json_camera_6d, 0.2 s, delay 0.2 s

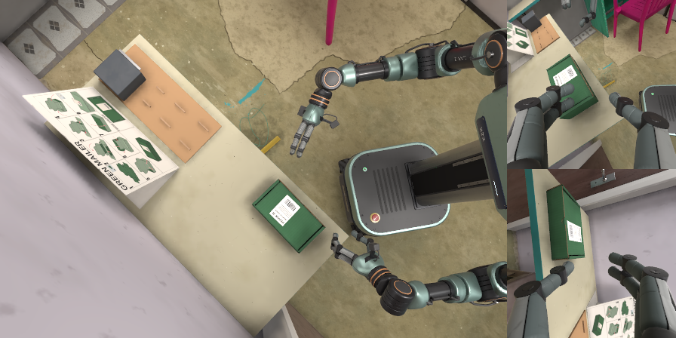R 138 -56 1338, -37 92 14, -24 4 -97, 50, tips 0 -34 146, 12 33 147, -12 32 147. L 274 203 1288, -41 -54 74, 91 -17 38, 51, tips 0 35 146, 12 -33 147, -12 -33 146. Base. Camera 2337, 0 -13 -99
{"right": {"position": [0.138, -0.056, 1.338], "rotation": [0.896, 0.394, -0.207, -0.243, 0.045, -0.969], "gripper": 0.050, "thumb": [0.000, -0.034, 0.146], "index": [0.012, 0.033, 0.147], "middle": [-0.012, 0.032, 0.147]}, "left": {"position": [0.274, 0.203, 1.288], "rotation": [0.074, -0.826, -0.558, 0.910, -0.173, 0.377], "gripper": 0.051, "thumb": [0.000, 0.035, 0.146], "index": [0.012, -0.033, 0.147], "middle": [-0.012, -0.033, 0.146]}, "base": [0.000, 0.000, 0.000]}

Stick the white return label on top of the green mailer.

{"done": true}
